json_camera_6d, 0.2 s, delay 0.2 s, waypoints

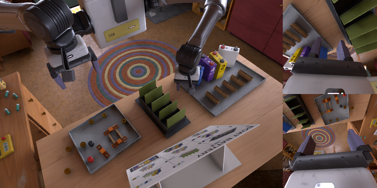R -178 -56 537, 10 60 79, -87 44 -23, 94. L 191 -33 820, 10 61 79, -98 -8 18, 46. Base. Camera 799, -10 -61 -79
{"right": {"position": [-0.178, -0.056, 0.537], "rotation": [0.481, 0.667, -0.569, -0.871, 0.436, -0.226], "gripper": 0.094}, "left": {"position": [0.191, -0.033, 0.820], "rotation": [-0.174, 0.790, -0.587, -0.980, -0.078, 0.185], "gripper": 0.046}, "base": [0.000, 0.000, 0.000]}

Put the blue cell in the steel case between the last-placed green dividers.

{"right": {"position": [-0.178, -0.056, 0.537], "rotation": [0.481, 0.667, -0.569, -0.871, 0.435, -0.226], "gripper": 0.094}, "left": {"position": [0.224, -0.106, 0.862], "rotation": [0.408, 0.701, -0.584, -0.908, 0.378, -0.181], "gripper": 0.046}, "base": [0.000, 0.000, 0.000]}
